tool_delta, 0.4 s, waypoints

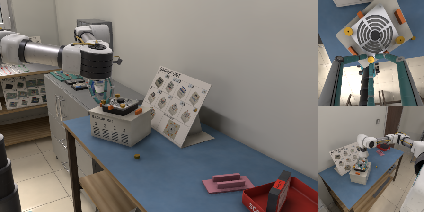R -245 464 1328, 0 100 0, -10 0 -99, 29, tips 0 -21 199, 18 10 199, -18 10 200. Base. Camera 1463, 0 35 94, 100 -1 0

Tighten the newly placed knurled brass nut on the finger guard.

R500500499501500469500t500501501i499501501m501499499
